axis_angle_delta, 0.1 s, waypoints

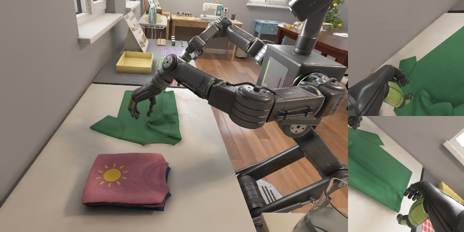R 497 -214 61, -1 0 -100, 100 0 -1, 52, tips 15 13 124, 21 80 125, 4 80 125, -13 81 122, -28 83 109. L 617 103 67, 0 0 -100, -100 0 0, 26, tips 15 -26 124, 21 -67 125, 4 -67 125, -13 -68 122, -27 -69 109. Base. Camera 558 815 495, -7 -85 -52, -100 4 7

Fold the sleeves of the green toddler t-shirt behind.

right position: -0.2 0.2 0.2; rotation: -0.14 0.98 -0.13 0.4; gripper: 5.2; thumb: 0.0 0.0 0.0; index: 0.0 0.1 -0.1; ring: 0.0 -0.1 0.0; little: 0.0 0.0 0.0
left position: -0.2 0.2 0.2; thumb: 0.0 0.0 0.0; index: 0.0 -0.1 0.0; middle: 0.0 0.0 0.0; ring: 0.0 0.0 0.0; little: 0.0 0.0 0.0
base: 2.9 -1.2 0.1
